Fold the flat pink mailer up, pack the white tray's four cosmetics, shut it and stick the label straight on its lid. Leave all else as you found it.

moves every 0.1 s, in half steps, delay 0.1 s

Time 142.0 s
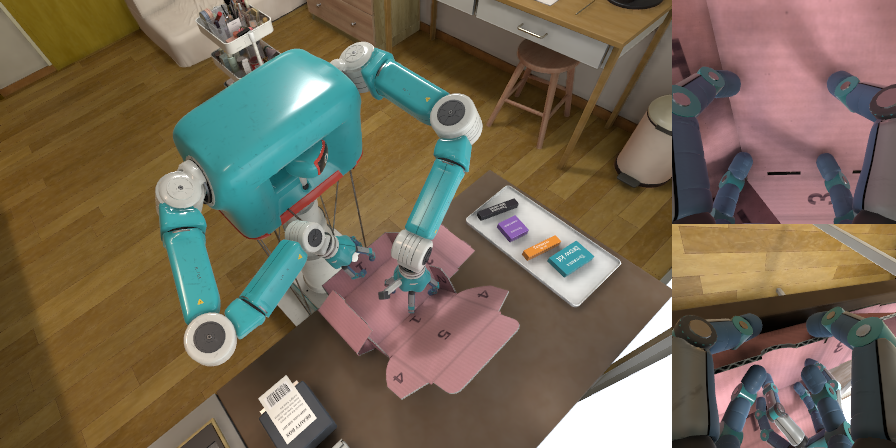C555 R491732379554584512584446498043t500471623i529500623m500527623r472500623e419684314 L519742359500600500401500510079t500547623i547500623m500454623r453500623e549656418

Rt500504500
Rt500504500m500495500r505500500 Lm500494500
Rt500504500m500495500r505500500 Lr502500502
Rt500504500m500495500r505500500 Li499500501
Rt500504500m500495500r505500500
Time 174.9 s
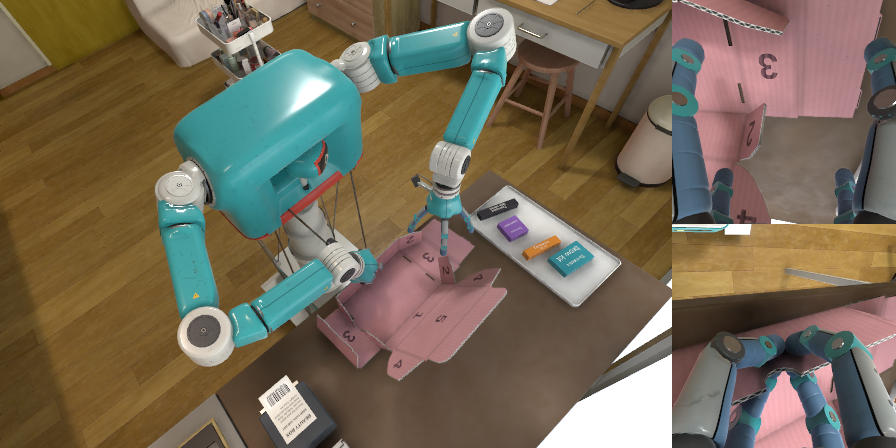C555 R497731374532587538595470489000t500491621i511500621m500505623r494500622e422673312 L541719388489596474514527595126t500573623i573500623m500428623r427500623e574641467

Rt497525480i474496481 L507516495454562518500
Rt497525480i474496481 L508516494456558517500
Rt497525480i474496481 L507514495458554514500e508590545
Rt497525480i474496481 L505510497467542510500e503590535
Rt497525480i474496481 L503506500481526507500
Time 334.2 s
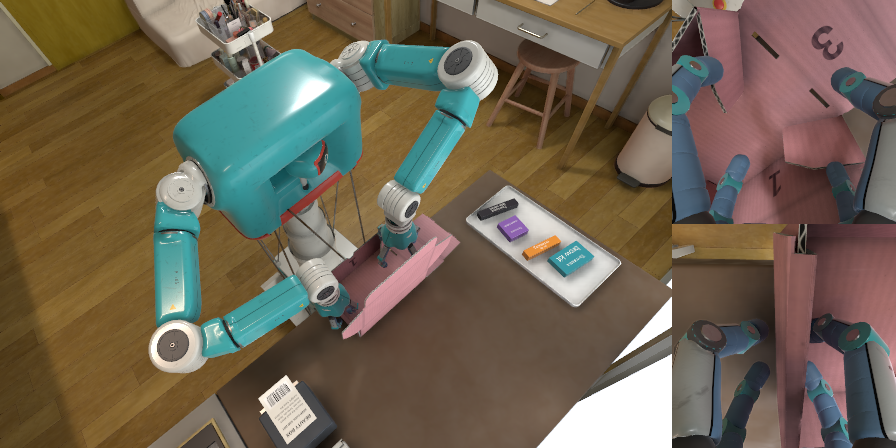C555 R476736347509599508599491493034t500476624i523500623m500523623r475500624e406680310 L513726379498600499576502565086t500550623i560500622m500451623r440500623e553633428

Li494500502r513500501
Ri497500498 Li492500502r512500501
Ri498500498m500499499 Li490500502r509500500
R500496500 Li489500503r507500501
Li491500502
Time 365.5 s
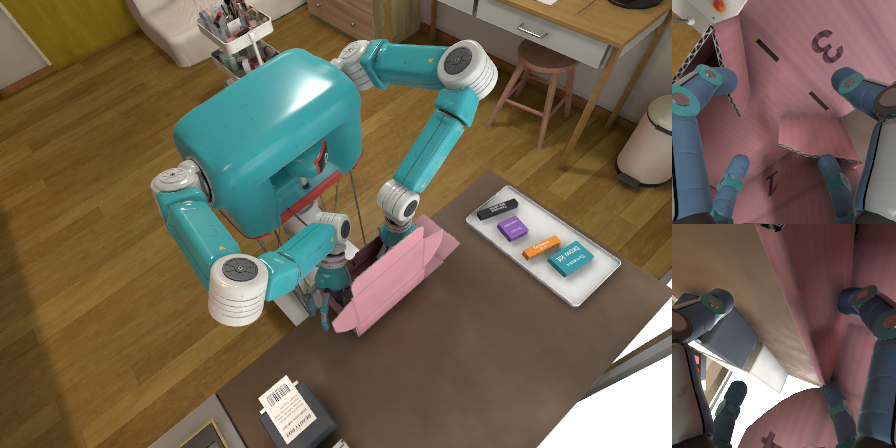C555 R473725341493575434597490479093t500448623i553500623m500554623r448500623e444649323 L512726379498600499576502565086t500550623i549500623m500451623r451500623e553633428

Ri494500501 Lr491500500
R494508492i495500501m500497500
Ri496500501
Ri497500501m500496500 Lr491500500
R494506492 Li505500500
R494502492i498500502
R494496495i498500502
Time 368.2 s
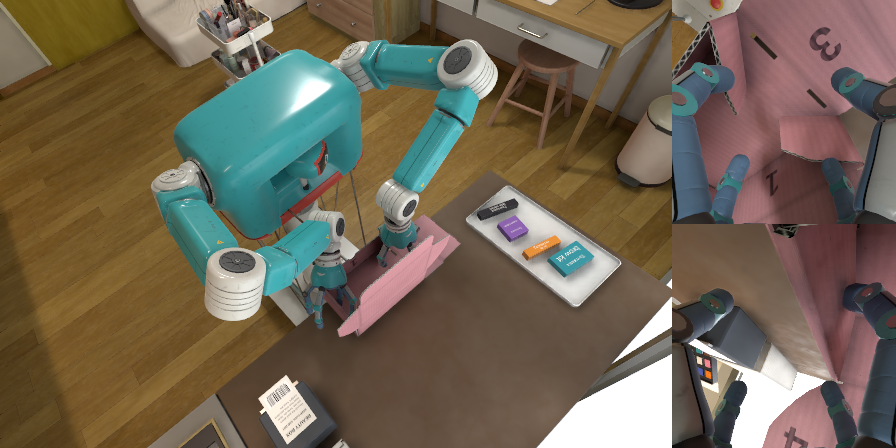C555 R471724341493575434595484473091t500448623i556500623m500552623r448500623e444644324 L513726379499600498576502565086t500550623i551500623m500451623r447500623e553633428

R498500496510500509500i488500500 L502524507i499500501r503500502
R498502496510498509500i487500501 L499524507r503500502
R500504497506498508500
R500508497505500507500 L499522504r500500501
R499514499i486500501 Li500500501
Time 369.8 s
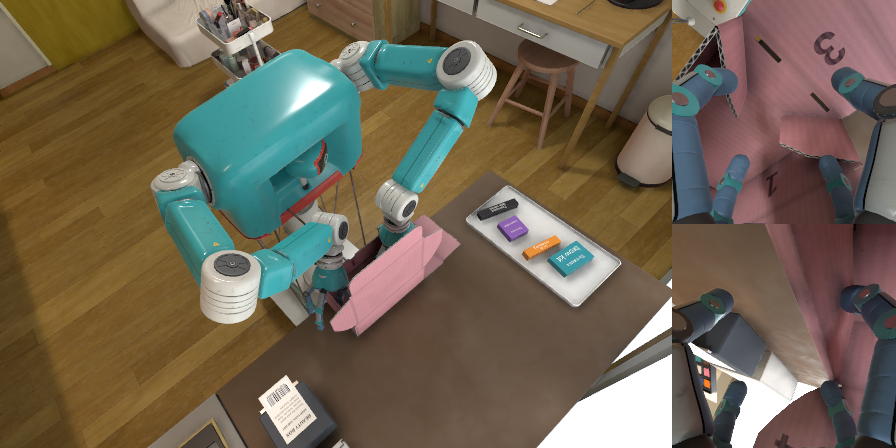C555 R472724341491578438595487471091t500448623i555500623m500552623r448500623e442645323 L512726379498600499576502565086t500550623i549500623m500451623r450500623e553634428

R498528496 Li503500501
R498530496i487500501
R497532495m500502502 Li504500501
hold
R498532496
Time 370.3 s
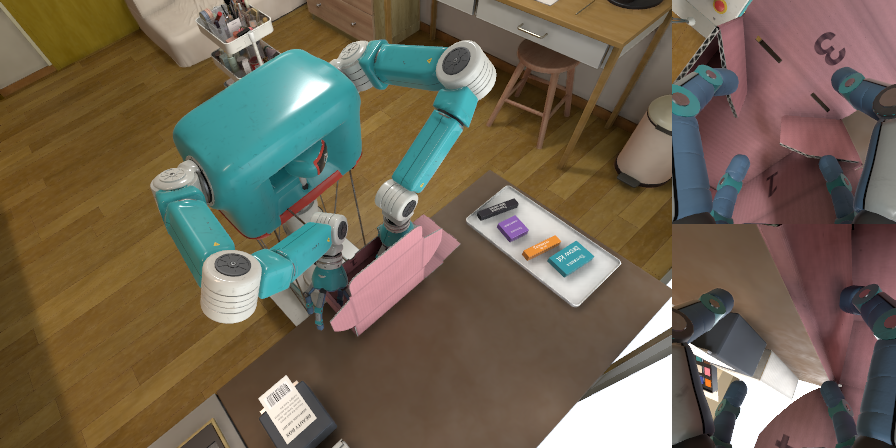C555 R471725341493577437594485471092t500448623i555500623m500553623r448500623e442645323 L512726380498600499576502565086t500550623i549500623m500451623r450500623e553634428

hold
Li505500501
Lr501500500
Ri488500501
hold
Li505500501
R498530496509498516500i489500501
R500528497509500516500 Lr501500501
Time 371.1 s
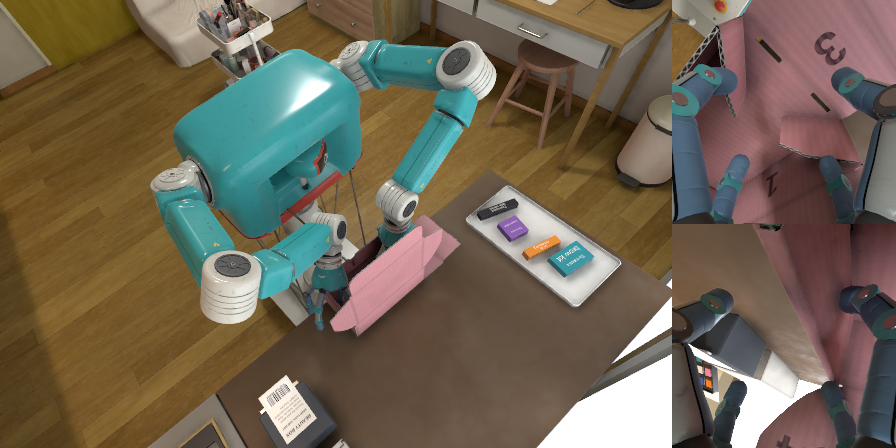C555 R471725341493577437594484470092t500448623i554500623m500553623r448500623e442645323 L512726379498600499576502565086t500550623i549500623m500451623r450500623e553634428

R500528497508502518500
R500526497508502518500 Li505500501
R500526497m500501503
R500526497508500515500i491500500
Rm500500503
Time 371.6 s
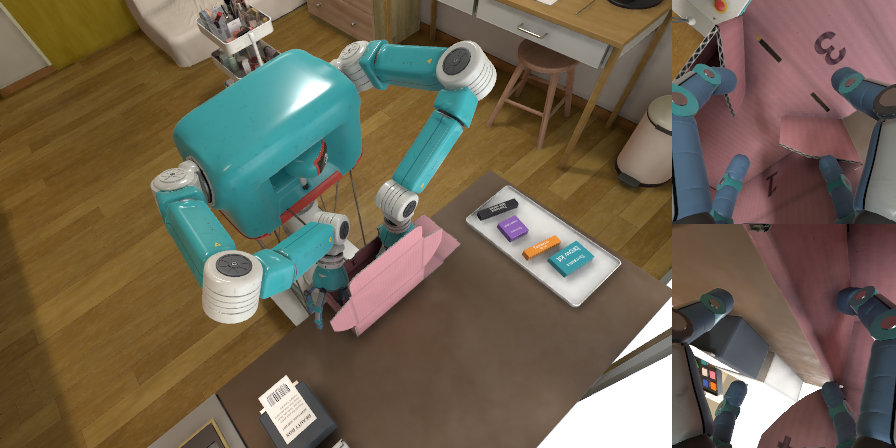C555 R471725342490577437593485467093t500448623i553500624m500553623r448500623e443646323 L512726379498600499576502565086t500550623i550500623m500451623r450500623e553634428

Ri492500500
Ri493500500
R498526496i494500500
Ri495500500
Lr501500502
Ri496500500 Li505500502
R500526497508500515500
R499526499508502515500i497500500m500499502
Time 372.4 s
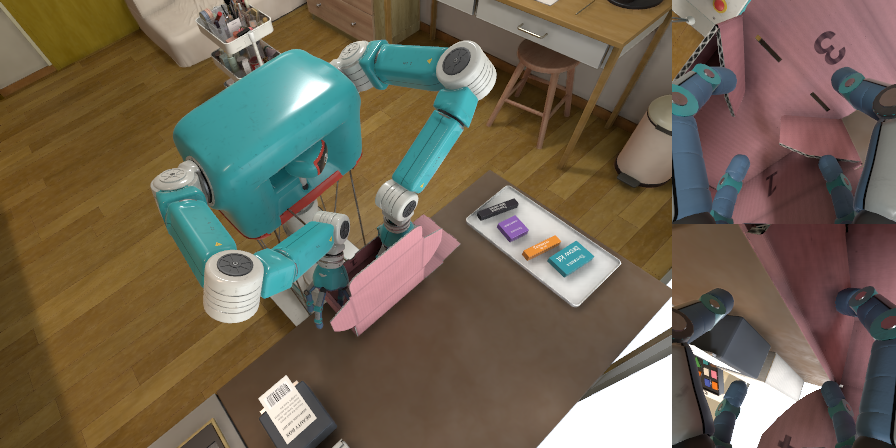C555 R471725342490577437593485467092t500447623i553500623m500553623r448500623e443646324 L512726379498600499576502565086t500550623i550500623m500451623r450500624e553634428

R500526500511504515500 Li505500501
R500524500511504515500i498500500
R499524499509502514500
Ri498500500 Lr501500500
R499524499i499500500
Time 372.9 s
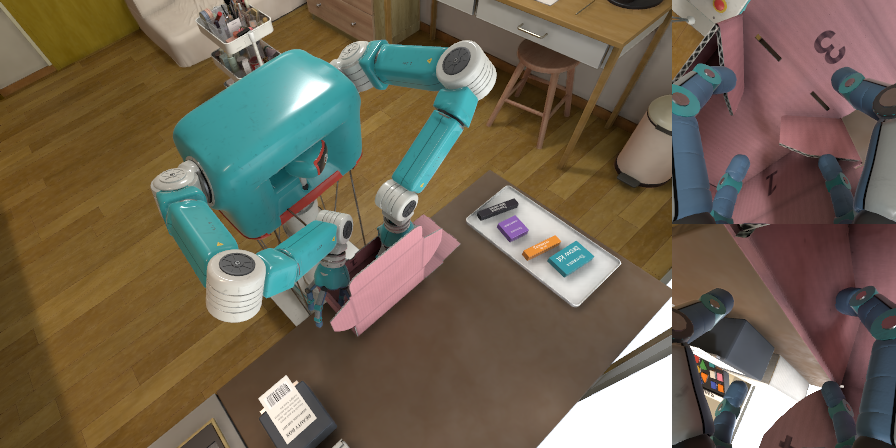C555 R472725342487577438592486463093t500447623i553500623m500554623r448500623e444646324 L512726379498600499576502565086t500550623i551500624m500451623r450500624e553634428

Rm500498501 Lr500500499
Ri499500500
Ri499500500m500497501
R499524499i499500500 Li504500501r500500501
Ri500500501m500497502
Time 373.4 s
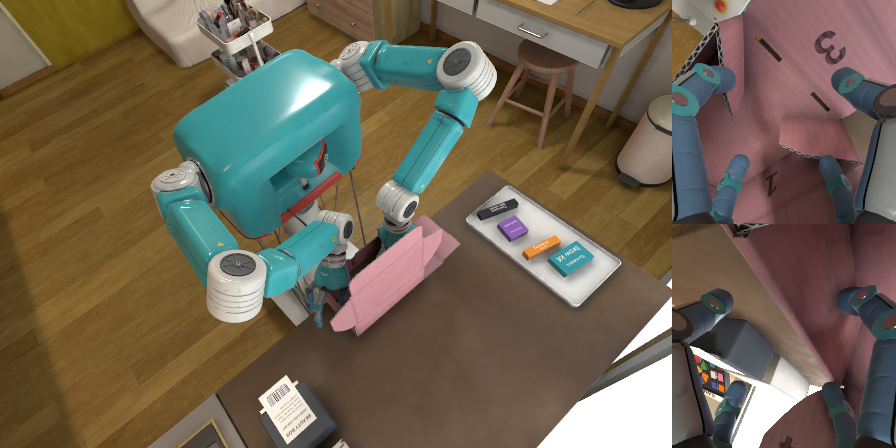C555 R472725342486577438592486462093t500448623i554500623m500554622r448500623e444646324 L512726379497600500576502566086t500550623i551500623m500451623r450500623e553634428

R499524499i500500501
R498524496509496514500i501500500m500496502 Li503500500
R498524496509494514500
R497526497509492514500
R497526497508490512500m500496503 L504520504i502500501
hold
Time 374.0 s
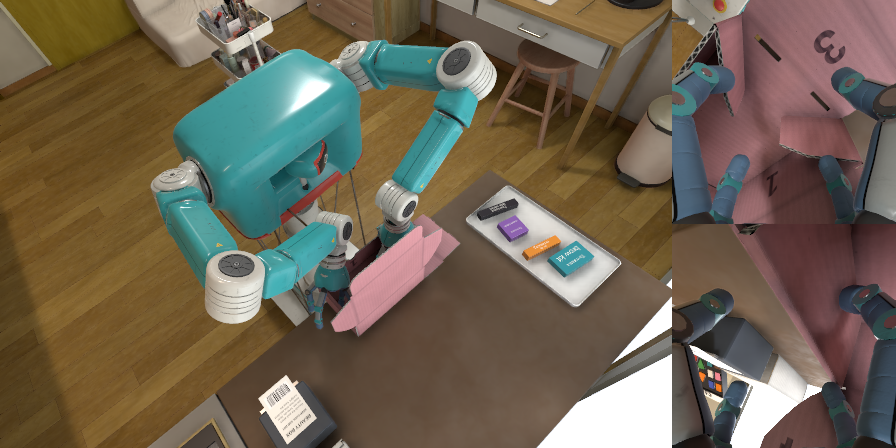C555 R472725342488577437593486465093t500448623i555500623m500554623r448500623e443646323 L512726379498600499576502565086t500550623i551500622m500451623r450500623e553634428

R496526499509494514500m500496503 L506520505
R496526499509494514500 L507520504
Rm500495502 L507520504
L507520504i503500502r498500502
hold
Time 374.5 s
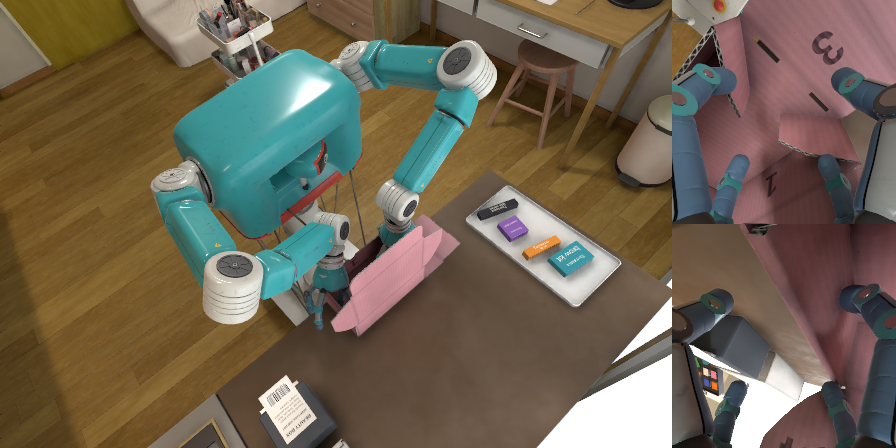C555 R471725341490577437593485467093t500448623i555500623m500554623r448500623e443646323 L512726380498600499576502565086t500550623i550500623m500451623r452500623e553634428

hold
Ri499500500 Lr496500501
hold
Rm500494502 Li504500501r495500500
hold
R497524500 Lr495500500
R497520500 Li505500501r494500500
R497512500
R497504500i499500501 L503522503
R496498502505496512500 Lr493500501
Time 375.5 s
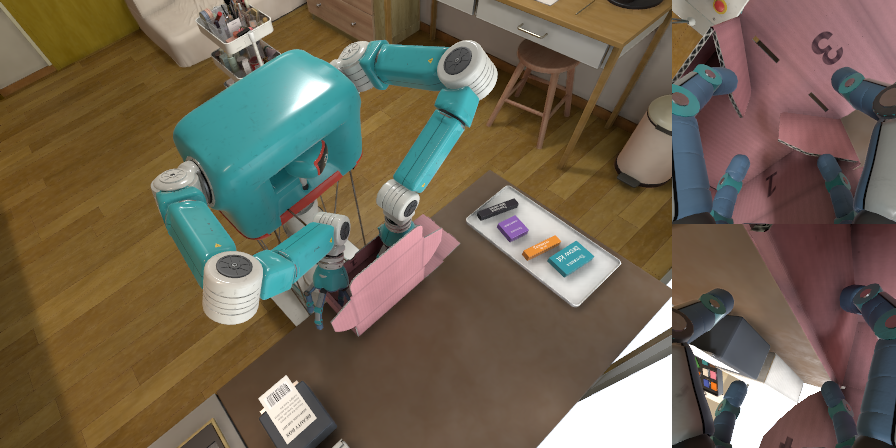C555 R471725341489578438593486467092t500448623i555500623m500553623r448500623e442646323 L512726379498600499576502565086t500550623i550500623m500451623r452500623e554634429

R495494503503494511500m500494501 Li504500501
R495490503499490510500m500497500 L503520505r493500501
R496492502496488507500i496500500m500502499 Lr492500501
R497494503496490504500m500504498 Li502500501
R497496503497494503500i493500500 Lr491500501
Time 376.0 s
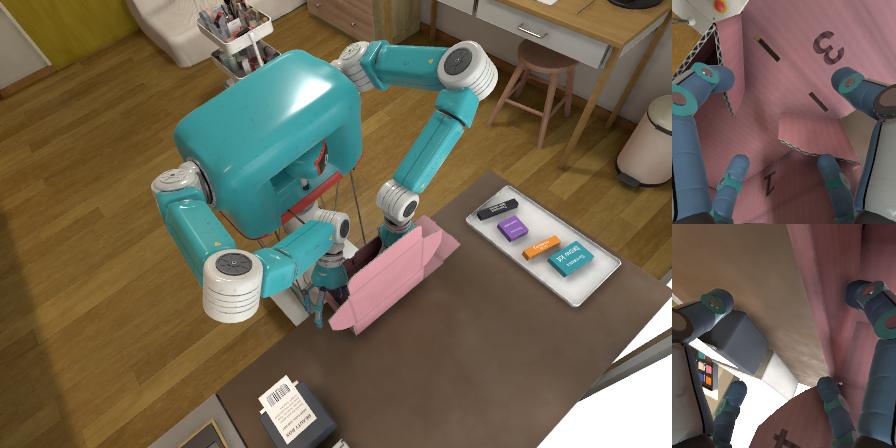C555 R471723342489576437596492473088t500448623i560500623m500549624r448500623e443644324 L512726379498600499576502565086t500550623i552500623m500451623r452500623e553634428

R499498501497496503500i491500500
R497498500 Li501500501r490500500
Ri490500501m500501500
Ri489500501 Lr489500500
Ri488500501 Li500500501
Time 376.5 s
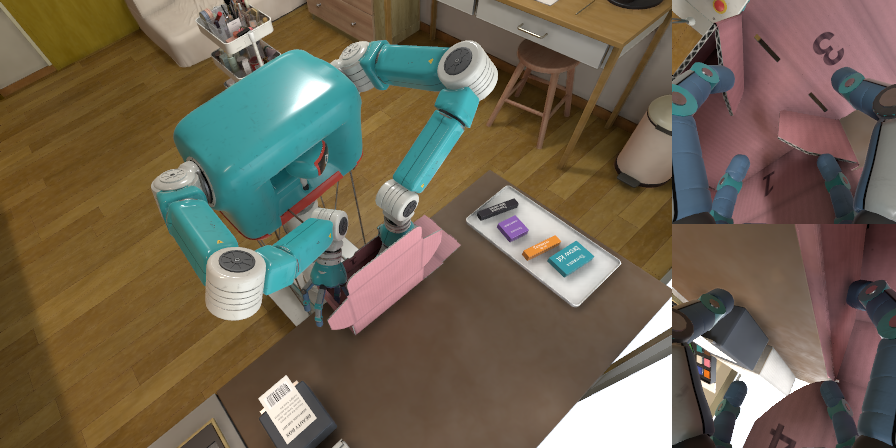C555 R470723342489575435596492475091t500448623i559500622m500552623r448500623e444644325 L512726379498600499576502565086t500550623i552500623m500451623r452500623e553634428

Lr489500501
Ri487500501 Lr488500501
Ri486500501 Li500500502
R499498499501502501500 Lr488500500
R499500499503504503500i485500501 Li499500502
R497500497505502507500i485500501 Lr488500500
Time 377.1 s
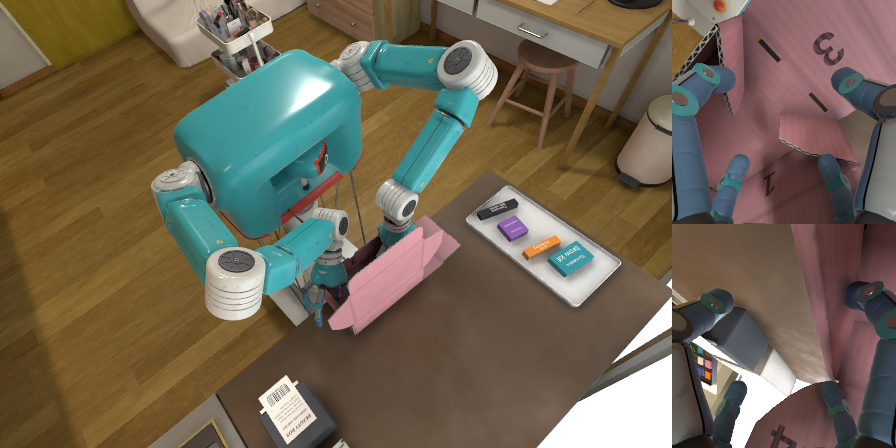C555 R470723343489576436596492473091t500448623i558500623m500552623r448500623e444644324 L512726380498600499576502565086t500550623i551500623m500451623r451500623e553633428

R498500496506500508500 Li499500501
R500502494507500507500i485500500 Lr489500500
R498504496507500507500i484500500
R498508496506498508500
R497512497
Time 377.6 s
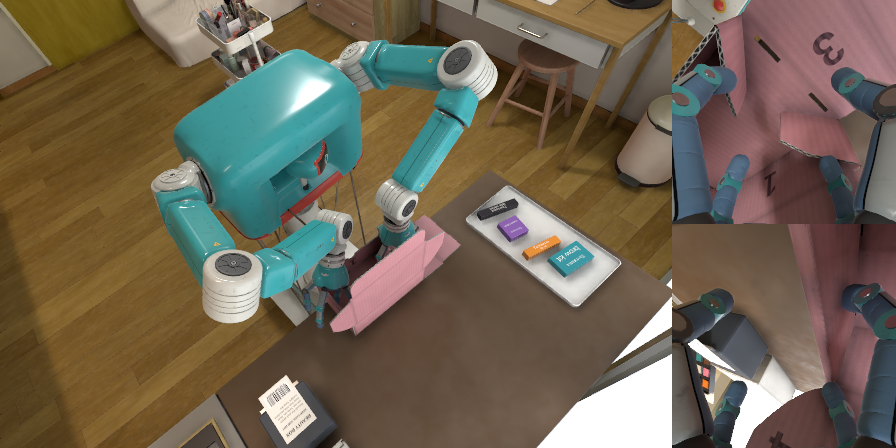C555 R471724342485579440596497472094t500448623i555500623m500555622r448500623e442645323 L512726379498600499576502565086t500550623i550500623m500451623r449500623e553633428

R496514496m500497501 Lr490500500
R494516495m500495501e501508499 Lr491500500
R493516493e501508499
R494516492i490500501m500493502e501510499 Lr493500500
Ri492500501m500493502e501510499 Li501500500r495500501
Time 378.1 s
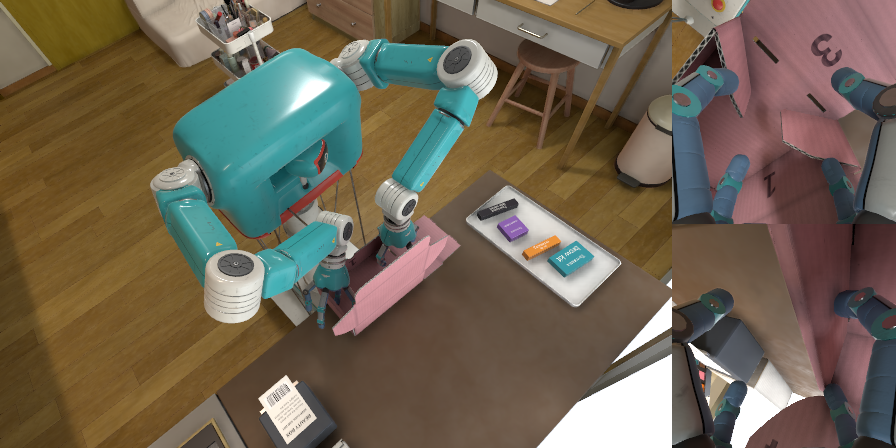C555 R471726342485579441596497472094t500448623i549500623m500555623r448500623e443646323 L512726379499600498576502565086t500550623i548500623m500451623r445500622e553633428

R494508495i495500501m500493501 Li503500500r497500501
Ri496500501m500493501 Lr498500501
Ri498500501 Li504500501r499500502
Ri499500501m500493501 Li505500501r500500502
R494504495i501500501m500492500 Lr500500502
R494502495i502500501 Li505500501r501500502
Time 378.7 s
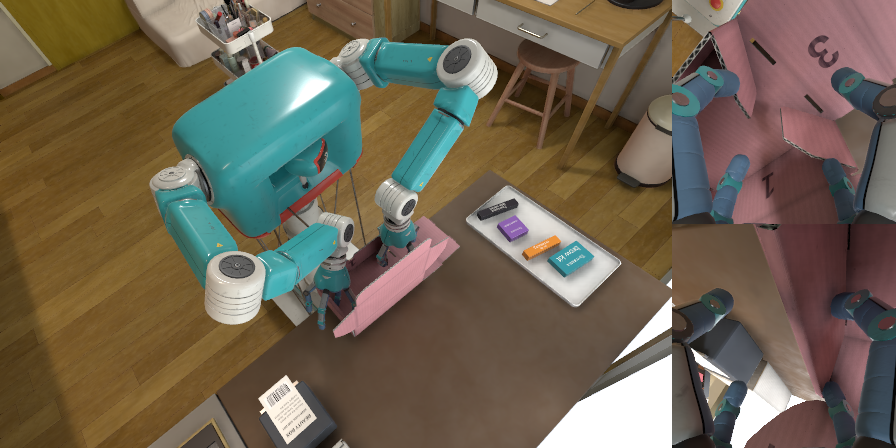C555 R471726342485579441596498472093t500447623i549500623m500554623r448500623e443646323 L512726379499600498576502565086t500550623i548500623m500451623r446500623e553632428

R496498496500500503500i503500501 Li506500501r501500502
R497496497500498500500t500501500i499500501m500494501r501500500 Lr502500502
R501494499500494500500t500504500i494500499m500493500r506500500 Li506500501
R504494501499488501500t500507500i489500499m500490500r510500500 L500522506r500500501
R506496502500480503500 L500522506504502501500i507500501
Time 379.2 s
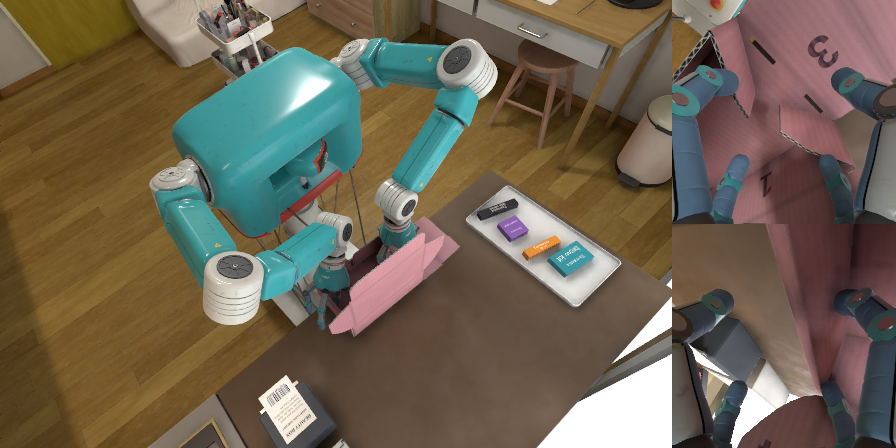C555 R471725342486580441597498475091t500448623i551500624m500552623r449500623e442645323 L512726379499600498576502565086t500550623i548500623m500451623r451500624e553632428

R509500502502474504500t500506500i489500499m500493500r508500500 L499522504504504501500r496500501
R510500504502470504500t500505500i489500499m500495500r506500500 L499522504503504500500
R510500504500470506500t500507499i487500499m500493499r507500499 L498522506i508500501r495500501
R510500504500470506500t500507499i487500499m500493499r507500499 L498522506503502500500r495500500
R509502505502470504500t500508499i486500498m500491499r509500499 Lr495500500
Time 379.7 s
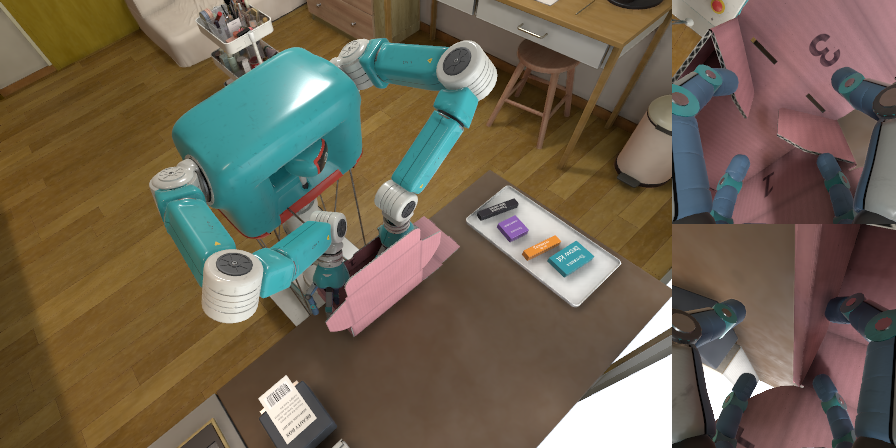C555 R474725343497580440600501497070t500458623i544500623m500542623r460500623e443644324 L512726379499600499577502563086t500550623i549500623m500451623r452500624e553633427

R507502504502470504500t500508499i485500498m500491499r510500499 L500522506501502501500i508500501r495500500
R506502505502470504500t500500501i499500500m500500501r499500501
R504500504502470504500t500498501i500500501m500502501 Li508500501
R504500504502470504500i502500501
R504500504502472504500t500499500i502500501
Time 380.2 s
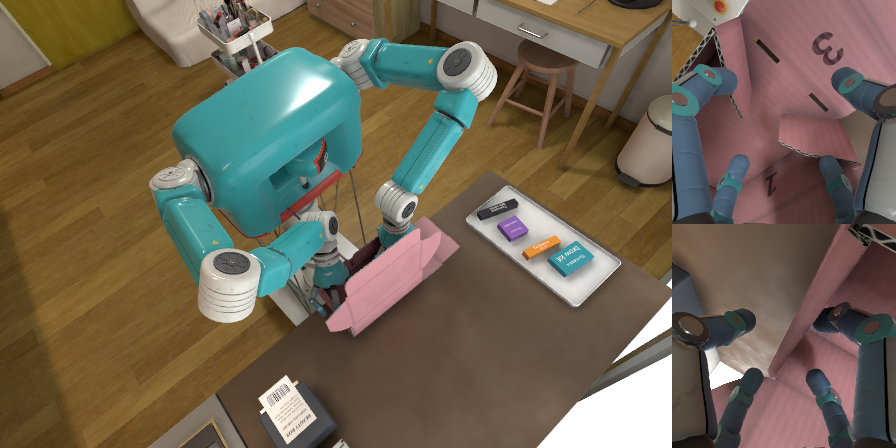C555 R476726345511581442597504524057t500464623i535500623m500535623r466500623e441642323 L511726379498600499578502563086t500550623i549500623m500451623r450500623e553633427

R503500503502474504500e493488499 Li508500501
R503500503502478504500
R501498501500484503500i503500500 Lr497500501
Li509500501
R500500500500496500500
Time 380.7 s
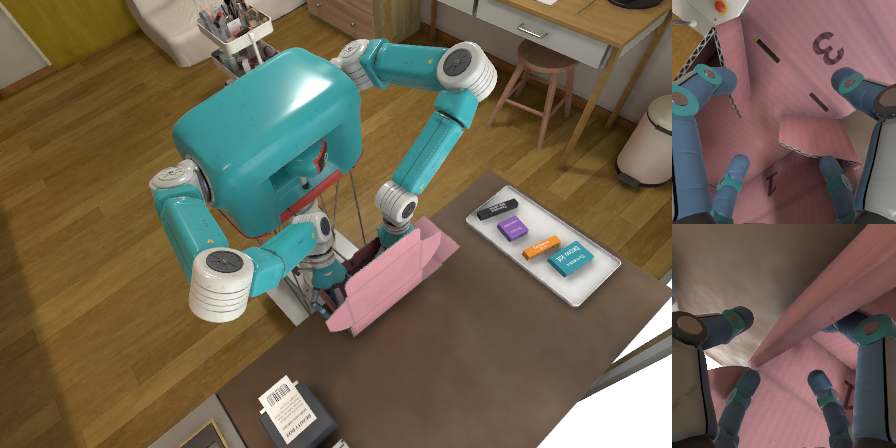C555 R477726346521582446589507545059t500463623i535500623m500536623r464500623e439640322 L511726379498600499578502563086t500550623i550500623m500451623r450500623e553633427

R500500500
hold
Ri503500501 Li508500501
hold
Lr497500501
R499500499
R497500497
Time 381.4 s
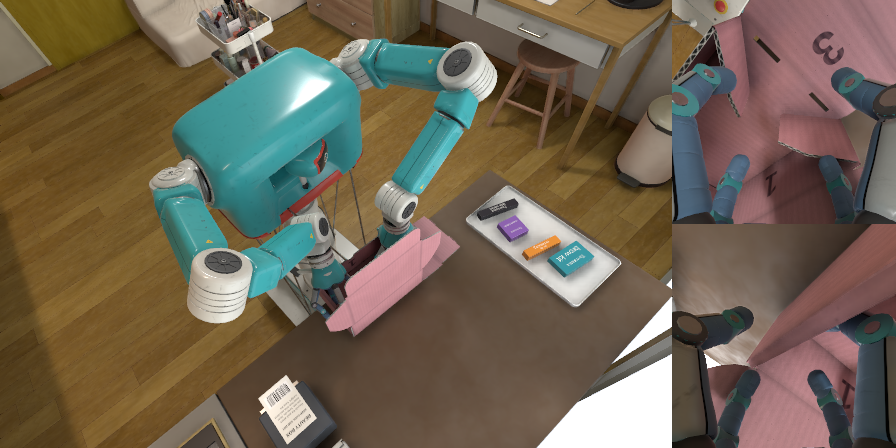C555 R477726346522582447588506546059t500463623i536500623m500536623r464500623e439640322 L511726378497600499578503563086t500550623i550500623m500451623r450500623e553633427

R497502497
R497506497
R497508497
R499510499
R499512499
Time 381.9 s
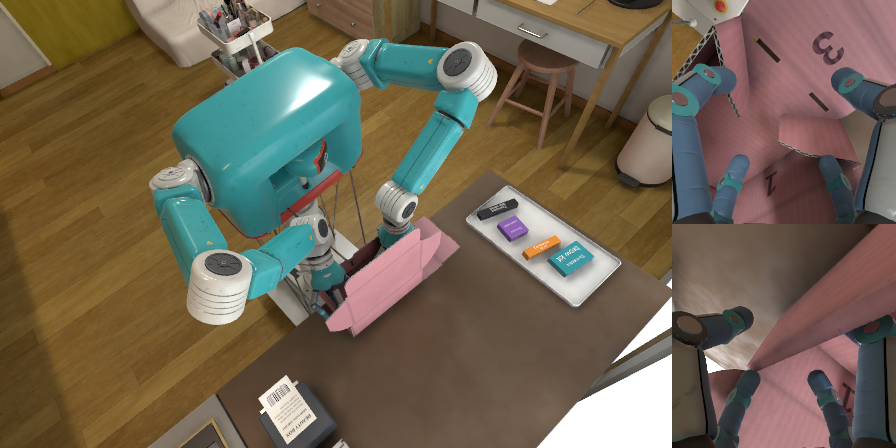C555 R477727346522582447589506546059t500463623i536500623m500536623r464500623e439640322 L511726378497600499578503563086t500550623i550500623m500451623r450500623e553633427

R500514497i504500501
R500516497
R501516496
R500516494
R500516494r504500501
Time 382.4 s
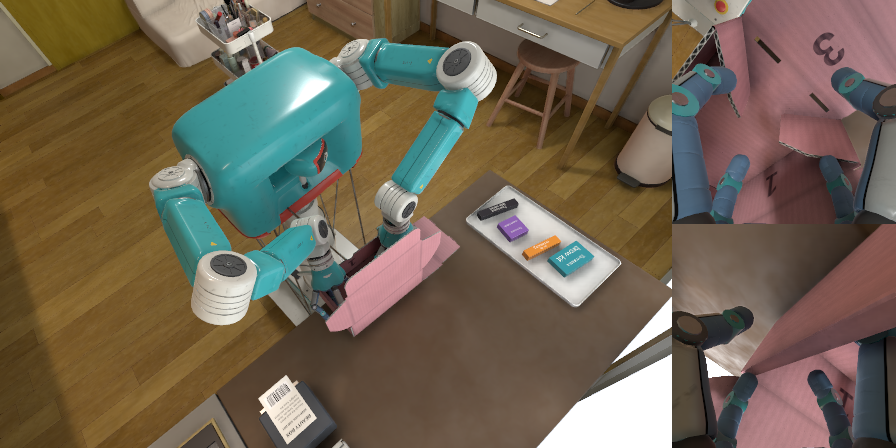C555 R477729346523581445588506546059t500463623i538500624m500536623r460500622e440643322 L511726379497600499578503563086t500550623i550500623m500451623r449500623e553634427

R500516494i502500500
Rr506500502 Lr499500500
R501514493r507500502
Ri501500500r508500502
hold
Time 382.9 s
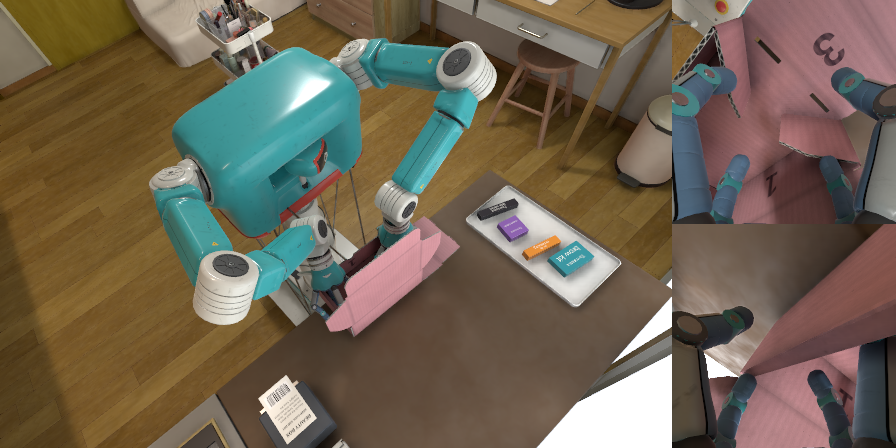C555 R477729346523580445588506546059t500463623i538500624m500536623r460500622e441643322 L511726379497600499578503563086t500550623i550500623m500451623r449500623e553634427

Rr509500502 L503520505
L503516505r500500501
Ri500500499r510500501 L504510504
Rr512500501 L503502503500504497500i508500500
Rr513500500 L501490501
Ri499500500r515500500 L500478497500500497500i508500499m500501500
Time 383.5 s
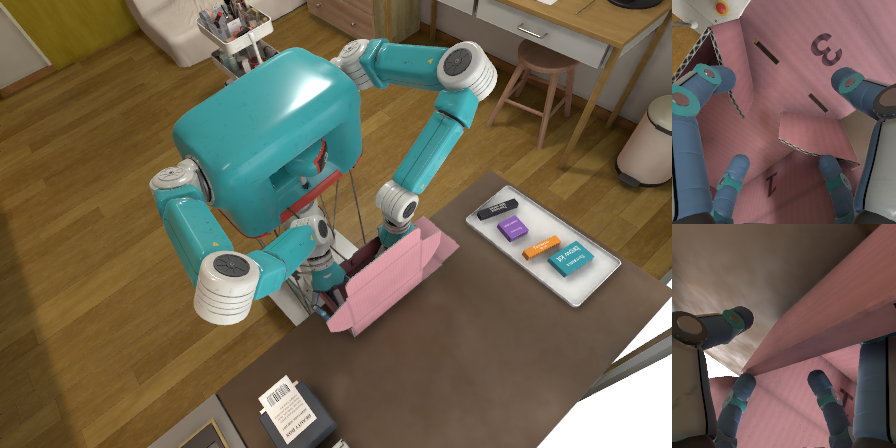C555 R477729346524580444588506546059t500463623i537500623m500536623r458500624e441643322 L512726379497600500578502562086t500550623i552500624m500451623r450500624e553634428

Rr518500498 L494468492499486499500t500498500i499500500r502500500
Rr520500498 L489470488500470500500i496500500
Rr522500497 L485480484500448500500t500501500r499500499e478478489
Rr523500496 L481488483500426500500t500491500i486500501m500516499r514500499e471478482
Rr524500495 L478492480499414499500t500499500i497500500m500501500r501500500e469482481
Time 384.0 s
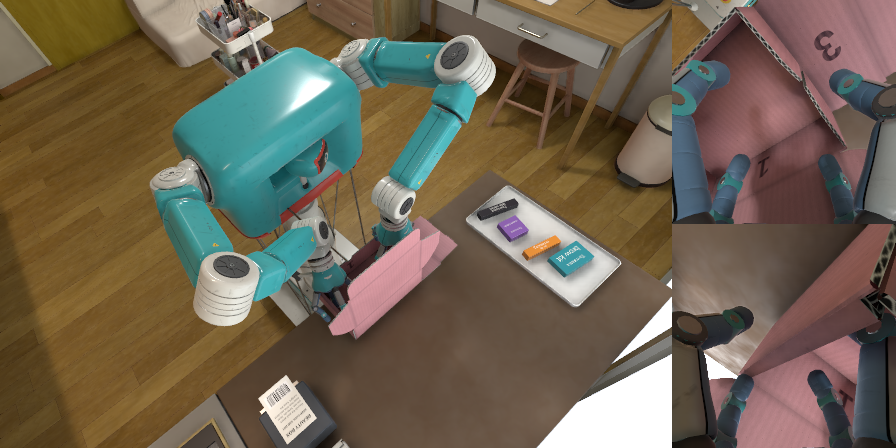C555 R477730345523580445588506546059t500463623i537500623m500536623r456500625e440643322 L509719376498600500557501582084t500549623i554500623m500452623r450500623e549628426

Rr525500495 L476496482497410500500i496500500e469486481
Rr526500494 L479500481497408500500i500500499m500493500e465484479
Rr527500494 L482500481499406501500e463484481
Rr528500493 L482502484500408500500
Rr528500493 L485504487500408500500
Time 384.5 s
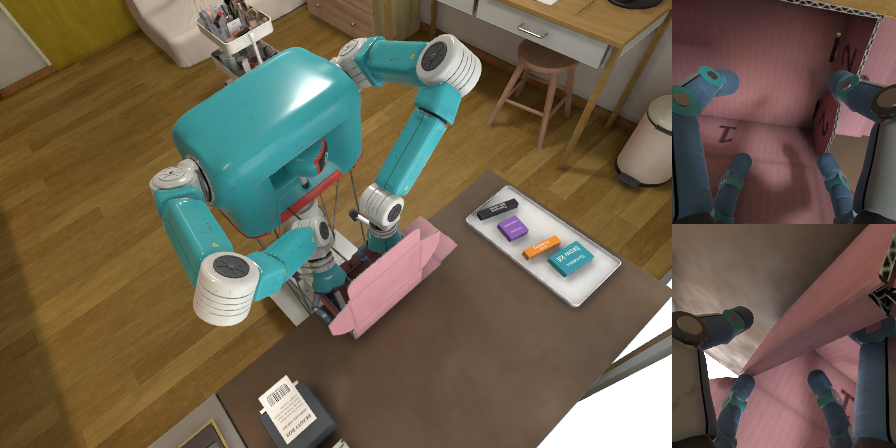C555 R477730345523580444589506546059t500463623i537500623m500536623r457500624e440643322 L503719371499600499475501597082t500548623i548500623m500453623r452500624e539624421

Rr529500492 L487506488497410500500
Rr530500492 L488506487497414500500e465486485
Rr531500491 L490504491500430500500e467488486
Rr530500491 L493502493500450500500
Rr530500491 L497500495500472500500
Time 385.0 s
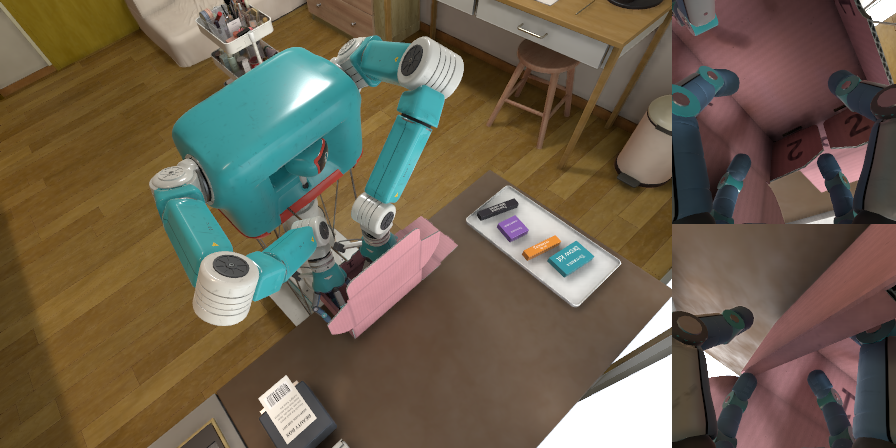C555 R477729345523580444589506546059t500463623i537500623m500536623r460500623e440643322 L500721368501600499418501558082t500548623i548500623m500452623r452500624e532621417

Rr531500491
Rr531500491
Rr532500491
hold
Rr533500491 L499498501
R495510503
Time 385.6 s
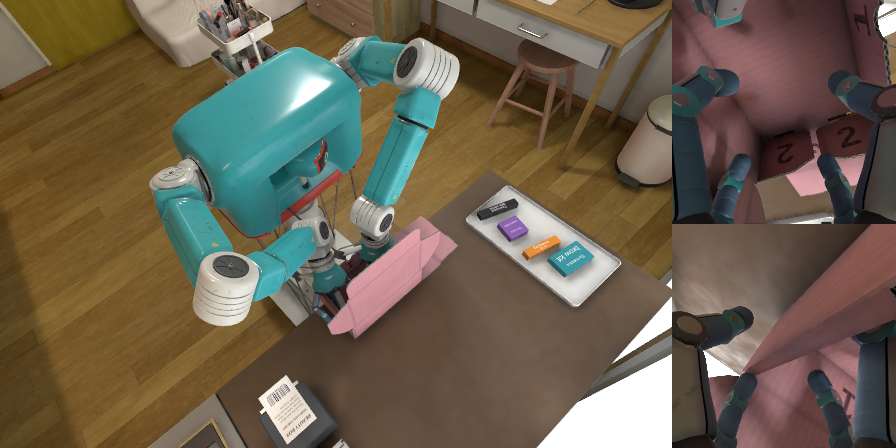C555 R478729345523579444589506546059t500463623i537500623m500536623r460500623e440643322 L500721368501600499412501547082t500548623i548500623m500452623r452500624e531621417

R496502502506500502500r534500490 L499498501
R497494500507500501500m500499500r528500492 L499498504
R499482499514498499500t500505500i495500500m500495500r503500499
R500466497525496496500i495500500r492500501 L497498503
R500450494539492492500r486500503 L493500502500498500500
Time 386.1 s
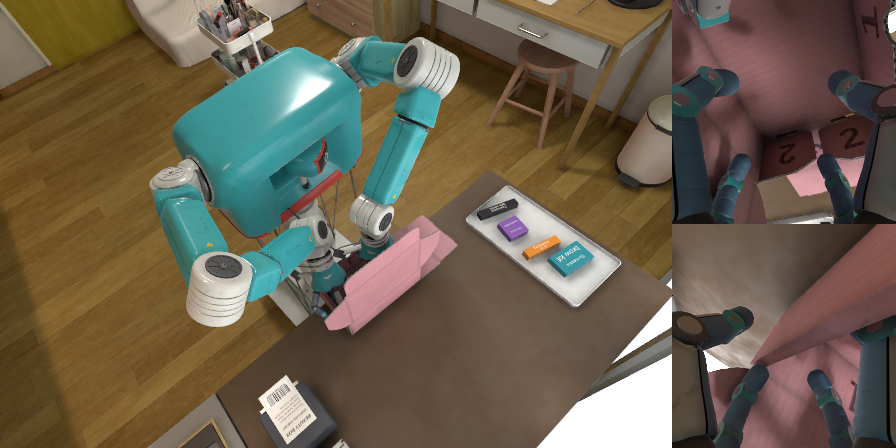C555 R477726344525583450588502547055t500465623i536500623m500534623r476500620e433638319 L500721368501600499412501547082t500548623i548500623m500452623r452500624e531621417

R495446493548490492500i496500499m500496499r499500501 L487502499499496499500
R488454492553500491500t500508498i488500497m500487496r514500497 L486510498499496499500
R483468493555516495500t500514495i479500493m500479492r525500492e394484484 L490522496500496500500
R477482490554530500500t500515495i480500493m500480492r521500492e414496491 L494540498
R472492489551538503500t500494502i507500503m500510503r490500503e424508492 L499554499
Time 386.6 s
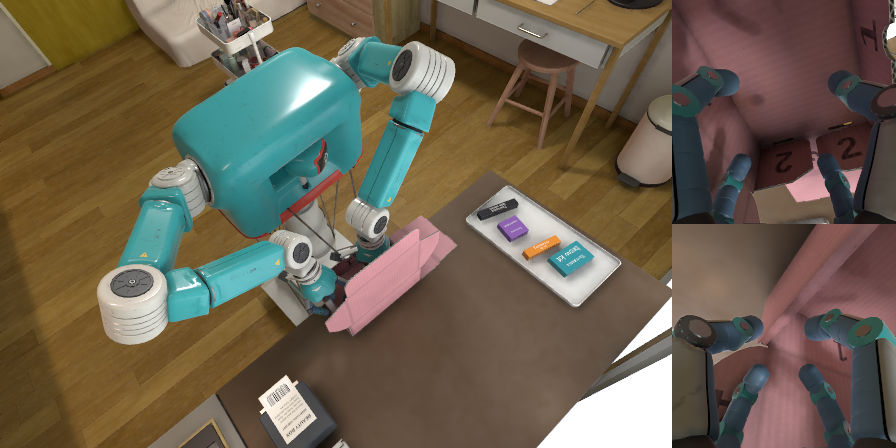C555 R475715343530595490589476538027t500477620i520500619m500518618r483500618e403632312 L497725368501600499410501544082t500548623i548500623m500452623r452500624e528624414

R467496489551542505500e430516494 L499558499
R468496491549542506500e435520495 L500556500
R475496492540534503500m500508502e452514500 L500548500
R483498495529524504500i503500500e466510499 L499540501e506538490
R489498498517514502500 L501528501e512532495
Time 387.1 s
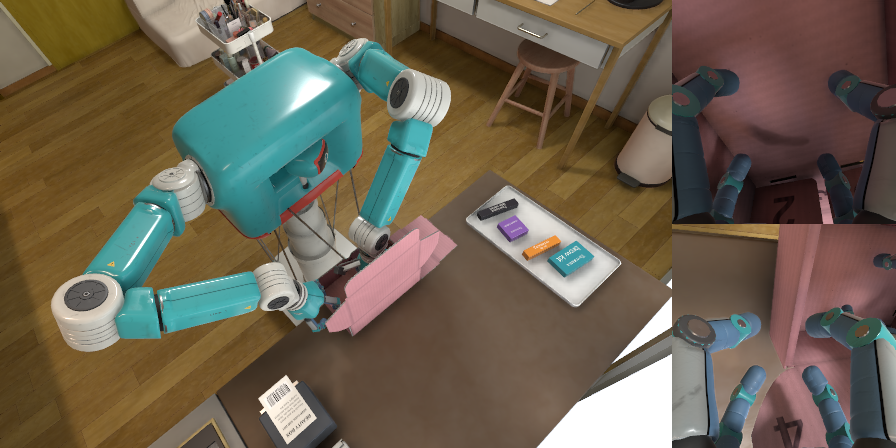C555 R468714341528594519596472496048t500469623i530500623m500530623r470500623e389635311 L497739368501600499410501544082t500548623i548500623m500452623r452500624e526632410

L501518501
L501518501
hold
Lr501500500
Li500500501
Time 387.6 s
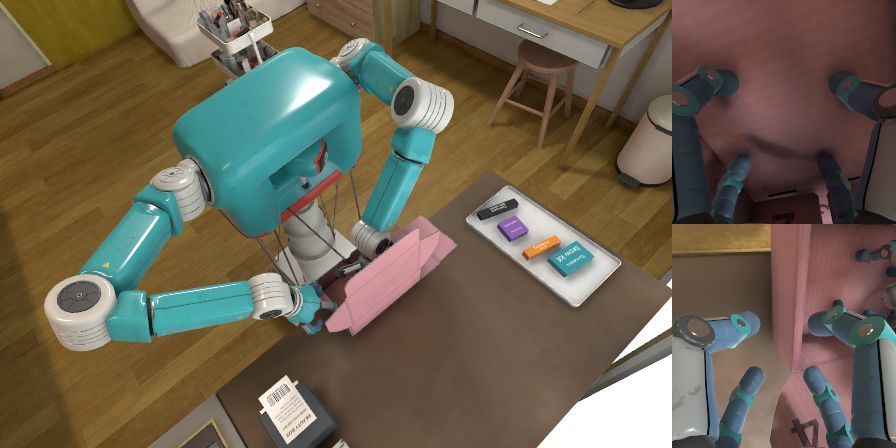C555 R467714341529593524596473488049t500469623i531500623m500531623r469500623e386636311 L497742368500600499410500544082t500548623i548500623m500452623r451500623e529636410

Lr501500501
hold
hold
R501500499
Lt500501501
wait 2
R495498490498492496500 Li500500501
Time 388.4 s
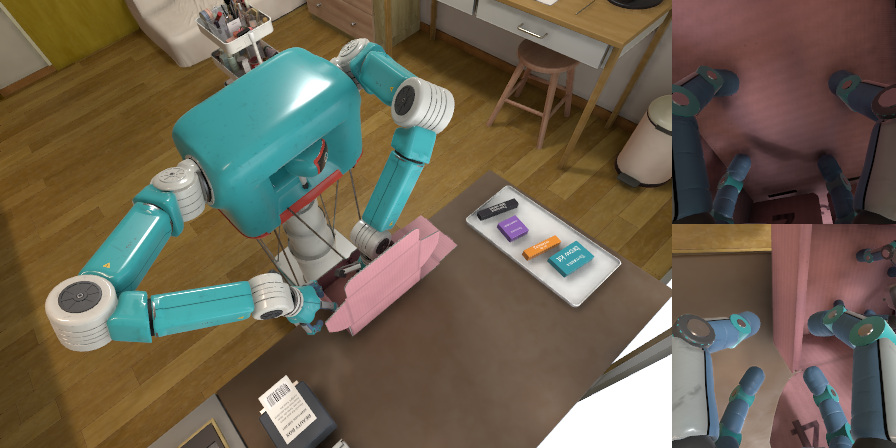C555 R467714341529593524596473488049t500469623i531500623m500531623r469500623e387636311 L497742368500600499410500544082t500548623i548500623m500452623r451500623e529636410

R490498481495482488500
R484500467492468479500 L501518501500500497500r502500502
R479500454488456471500
R474500448487450467500 L501518501501500499500t500501501
R474500445485448465500
